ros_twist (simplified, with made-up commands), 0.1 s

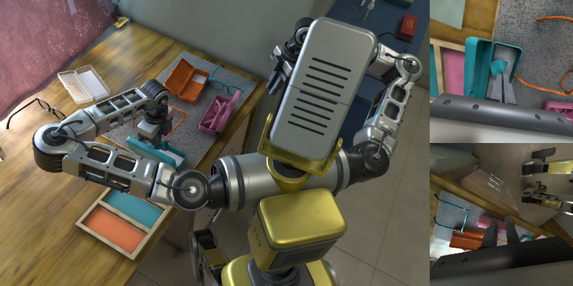R 399 -116 172, -2 26 -97, -100 -6 0, 17. L 336 256 55, 0 1 -100, 74 -67 0, 2. Base. Camera -368 340 961, 58 -22 -78, -24 -97 10

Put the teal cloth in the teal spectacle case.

right_twist: {linear: {x: 0.000, y: 0.000, z: 0.000}, angular: {x: 0.00, y: 0.00, z: 0.00}}
right_gripper: {position: 0.017}
left_twist: {linear: {x: 0.002, y: 0.009, z: -0.049}, angular: {x: -0.08, y: -0.01, z: 0.00}}
left_gripper: {position: 0.017}
cmd_vel: {linear: {x: 0.000, y: 0.000}, angular: {z: 0.00}}
